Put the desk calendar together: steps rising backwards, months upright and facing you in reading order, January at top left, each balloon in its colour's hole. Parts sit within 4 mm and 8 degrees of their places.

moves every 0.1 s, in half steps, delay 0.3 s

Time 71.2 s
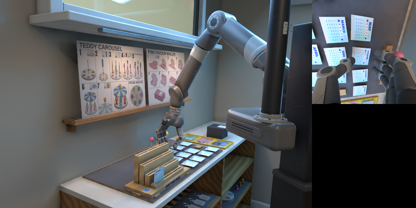C509 R521605592487599508418485555050t500462676i530536678m500536678r470535678e569457544

hold
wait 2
R502512499
R502522499
R502522499
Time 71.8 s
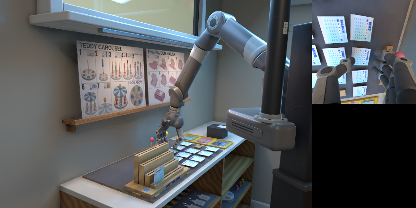C509 R521605592487599509418484555050t500462676i530536678m500536678r470535678e569456544

R501514502
R495508504
R492504506
R493506503
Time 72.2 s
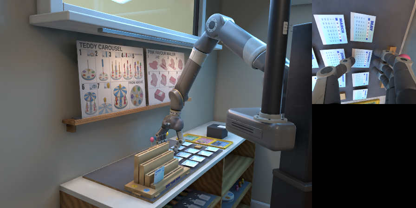C509 R521609592487599508418485555050t500462676i530536678m500536678r470535678e568459545

R498506501
R500504500
R500504500
hold
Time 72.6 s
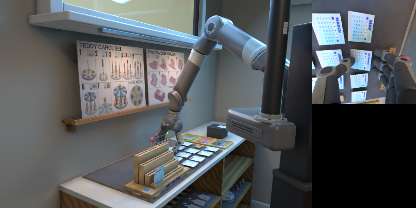C509 R520610593487599508418485555050t500462676i530536678m500536678r470535678e567461546

Rt500499500
hold
hold
R502500499501500502500i500492500m500493500r500493500
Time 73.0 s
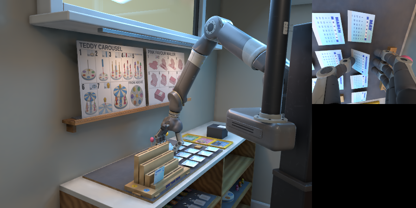C509 R520611593487599508418485555050t500462676i530536678m500536678r470535678e567461546

R506498498i500488500m500488500r500489500
R507500495501500502500i500488500m500488500r500489500
R507500495503500503500i500489500m500489500r500489500
R506500498t500504500i500500499m500501500r500501500
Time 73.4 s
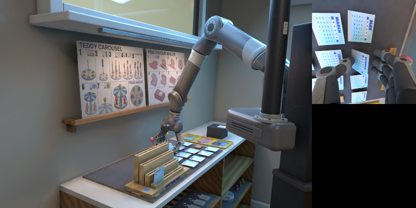C509 R520610593486599509418484555045t500461676i530529678m500530678r470530678e568461546

R506498498501500502500t500509499i500500499m500501499r500501500
R507500495501500502500t500507500i500497500m500496500r500496500
R507500495501500502500t500511500i500496500m500496500r500496500
R507500495502500504500t500511500m500496500r500496500
